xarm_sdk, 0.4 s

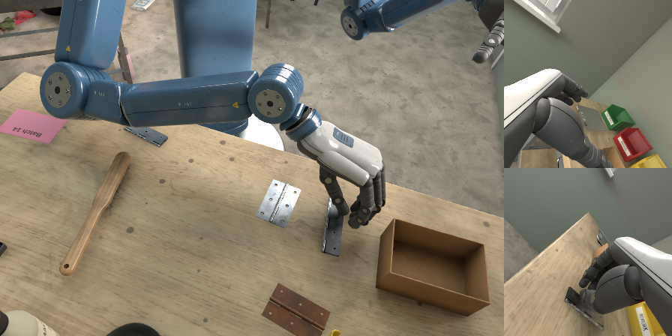R 726 -71 26, 37 0 -93, 61 75 25, 0, tips 19 58 175, 30 80 178, 5 80 178, -18 78 173, -39 82 155. L 706 262 257, 65 -72 -24, -75 -66 -1, 136, tips 21 15 175, 30 -148 177, 6 -149 178, -18 -150 173, -40 -147 146. Camera 967 -445 631, -53 31 -79, 44 90 7
right.set_servo_cartesian([726.2, -71.0, 26.4, 165.1, 16.3, 136.6])
right.set_gripper_position(3)
right.move_thumb(19.3, 58.3, 175.0)
right.move_index(29.9, 80.2, 178.3)
right.move_middle(5.3, 79.9, 178.4)
right.move_ring(-18.0, 78.2, 172.9)
right.move_little(-39.3, 81.9, 155.2)
left.set_servo_cartesian([706.1, 261.8, 256.5, -178.5, -76.2, -49.8])
left.set_gripper_position(850)
left.move_thumb(21.3, 15.4, 175.3)
left.move_index(29.9, -148.4, 177.0)
left.move_middle(5.7, -149.0, 177.9)
left.move_ring(-17.8, -149.9, 172.6)
left.move_little(-39.9, -147.1, 145.8)

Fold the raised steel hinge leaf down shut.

right.set_servo_cartesian([726.0, -70.3, 29.0, 165.3, 16.1, 136.6])
right.set_gripper_position(74)
right.move_thumb(23.3, 48.1, 176.8)
right.move_index(30.0, 80.5, 178.4)
right.move_middle(5.3, 80.2, 178.5)
right.move_ring(-18.0, 78.6, 172.9)
right.move_little(-39.3, 82.2, 155.2)
left.set_servo_cartesian([706.8, 261.9, 256.3, -178.4, -76.2, -49.9])
